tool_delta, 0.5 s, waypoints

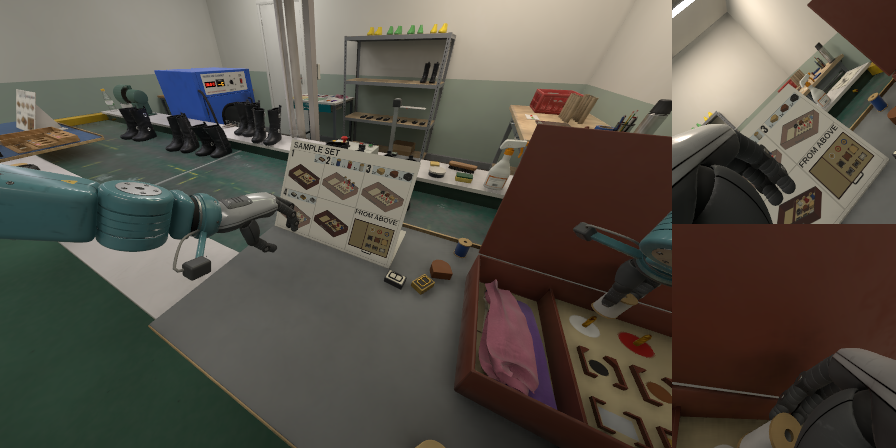R 519 358 249, 5 100 0, 92 -5 38, 26, tips 16 28 124, 22 68 125, 4 69 125. L -108 286 340, 28 91 31, -62 42 -66, 41, tips 15 -19 124, 21 -75 125, 4 -75 125. Base. Head 0 37. Camera 490, 0 60 80, 100 0 0

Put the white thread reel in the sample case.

R500500513500499500485t501513497i499492498m500495499 L500500500500500500501t500499500i500501500m500500500 B500500500 E500500
